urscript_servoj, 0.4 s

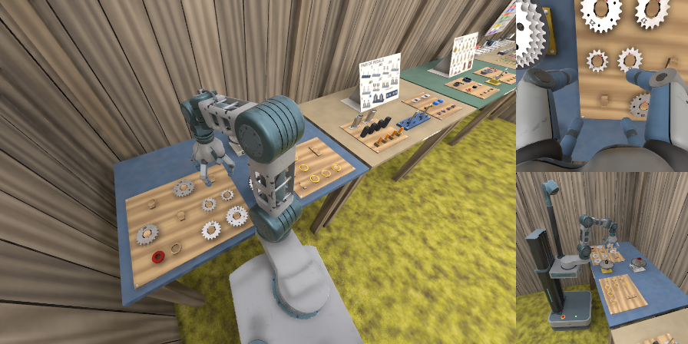R joints -8 -18 1 112 0 67 -33, 506 166 136, -1 -1 -100, 50 87 -1, 106, tips 0 -63 157, 62 0 157, 0 63 157, -62 0 157. Torso joints 551. Base. Camera 14 140 673, 62 -19 -76, -30 -95 0
servoj([-0.1461, -0.3223, 0.0144, 1.9625, 0.0045, 1.1720, -0.5839])
rq_move(86)
set_thumb([0.000, -0.063, 0.157])
set_index([0.062, 0.000, 0.157])
set_middle([0.000, 0.063, 0.157])
set_ring([-0.062, 0.000, 0.157])
set_torso([0.551])
set_base([0.000, 0.000, 0.0000])

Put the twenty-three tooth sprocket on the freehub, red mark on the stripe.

servoj([-0.2720, -0.3126, 0.2885, 1.7553, 0.0039, 1.0934, -0.4902])
rq_move(85)
set_index([0.063, 0.000, 0.157])
set_ring([-0.063, 0.000, 0.157])
set_base([0.000, 0.000, -0.0001])
